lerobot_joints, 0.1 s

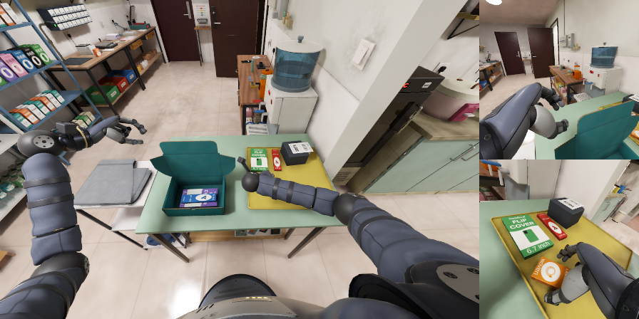R joints 43 26 -74 89 7 -94 135, 561 -168 826, 31 10 -94, 38 -92 3, 77, tips 15 0 125, 23 91 125, 6 92 125, -10 41 66, -21 39 60. L joints 30 29 10 96 70 -75 4, 607 278 1126, 19 -66 -72, -93 10 -35, 26, tips 15 -26 124, 24 -67 125, 6 -68 125, -10 -40 66, -21 -39 60. Torso joints 779. Base. Head -8 48. Camera 128 -10 1489, 66 -9 -74, -13 -99 0
{"right_j1.pos": 42.6, "right_j2.pos": 25.9, "right_j3.pos": -74.2, "right_j4.pos": 88.8, "right_j5.pos": 7.2, "right_j6.pos": -94.0, "right_j7.pos": 135.1, "right_grip.pos": 80, "right_thumb_x.pos": 14.9, "right_thumb_y.pos": 0.2, "right_thumb_z.pos": 124.7, "right_index_x.pos": 23.2, "right_index_y.pos": 91.3, "right_index_z.pos": 125.4, "right_middle_x.pos": 5.8, "right_middle_y.pos": 92.2, "right_middle_z.pos": 125.1, "right_ring_x.pos": -9.8, "right_ring_y.pos": 40.7, "right_ring_z.pos": 65.6, "right_little_x.pos": -21.0, "right_little_y.pos": 39.4, "right_little_z.pos": 59.6, "left_j1.pos": 29.5, "left_j2.pos": 29.0, "left_j3.pos": 9.9, "left_j4.pos": 96.0, "left_j5.pos": 70.1, "left_j6.pos": -75.2, "left_j7.pos": 4.4, "left_grip.pos": 27, "left_thumb_x.pos": 15.1, "left_thumb_y.pos": -26.4, "left_thumb_z.pos": 124.0, "left_index_x.pos": 23.8, "left_index_y.pos": -67.3, "left_index_z.pos": 125.0, "left_middle_x.pos": 6.5, "left_middle_y.pos": -67.6, "left_middle_z.pos": 125.0, "left_ring_x.pos": -9.9, "left_ring_y.pos": -39.9, "left_ring_z.pos": 65.9, "left_little_x.pos": -20.8, "left_little_y.pos": -39.0, "left_little_z.pos": 59.6, "t1.pos": 778.9, "forward.pos": 0.0, "left.pos": 0.0, "turn_left.pos": 0.0, "pan.pos": -7.6, "tilt.pos": 48.0}

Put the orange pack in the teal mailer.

{"right_j1.pos": 42.4, "right_j2.pos": 25.6, "right_j3.pos": -74.3, "right_j4.pos": 88.1, "right_j5.pos": 6.9, "right_j6.pos": -93.5, "right_j7.pos": 135.2, "right_grip.pos": 72, "right_thumb_x.pos": 14.9, "right_thumb_y.pos": 3.1, "right_thumb_z.pos": 124.7, "right_index_x.pos": 23.2, "right_index_y.pos": 86.4, "right_index_z.pos": 125.5, "right_middle_x.pos": 6.4, "right_middle_y.pos": 87.2, "right_middle_z.pos": 125.1, "right_ring_x.pos": -9.8, "right_ring_y.pos": 40.9, "right_ring_z.pos": 65.1, "right_little_x.pos": -20.8, "right_little_y.pos": 39.4, "right_little_z.pos": 59.6, "left_j1.pos": 29.5, "left_j2.pos": 29.0, "left_j3.pos": 9.9, "left_j4.pos": 96.0, "left_j5.pos": 70.1, "left_j6.pos": -75.2, "left_j7.pos": 4.4, "left_grip.pos": 27, "left_thumb_x.pos": 15.2, "left_thumb_y.pos": -26.3, "left_thumb_z.pos": 124.1, "left_index_x.pos": 23.8, "left_index_y.pos": -67.4, "left_index_z.pos": 125.0, "left_middle_x.pos": 6.5, "left_middle_y.pos": -67.7, "left_middle_z.pos": 125.0, "left_ring_x.pos": -10.7, "left_ring_y.pos": -40.1, "left_ring_z.pos": 66.3, "left_little_x.pos": -20.5, "left_little_y.pos": -39.0, "left_little_z.pos": 59.7, "t1.pos": 778.9, "forward.pos": 0.0, "left.pos": 0.0, "turn_left.pos": 0.0, "pan.pos": -7.5, "tilt.pos": 48.0}
